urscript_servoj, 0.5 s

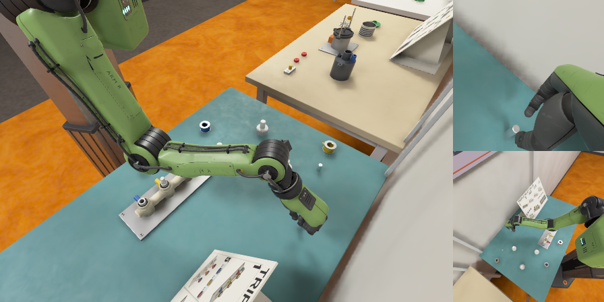R joints 21 12 84 -70 19, 599 -276 60, 0 0 -100, 94 -34 0, 13, tips 15 27 124, 15 67 126, 7 43 74, -10 40 66. Torso joints 814. Base. Camera 485 -551 641, -16 61 -77, 98 21 -4
servoj([0.3617, 0.2145, 1.4701, -1.2251, 0.3372])
rq_move(222)
set_thumb([0.015, 0.027, 0.124])
set_index([0.015, 0.067, 0.126])
set_middle([0.007, 0.043, 0.074])
set_ring([-0.010, 0.040, 0.066])
set_torso([0.814])
set_base([0.000, 0.000, 0.0000])

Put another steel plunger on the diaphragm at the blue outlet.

servoj([0.3527, 0.2016, 1.3772, -1.1199, 0.3233])
set_thumb([0.015, 0.028, 0.124])
set_middle([0.007, 0.043, 0.073])
set_ring([-0.010, 0.040, 0.065])
set_base([0.000, 0.000, -0.0003])
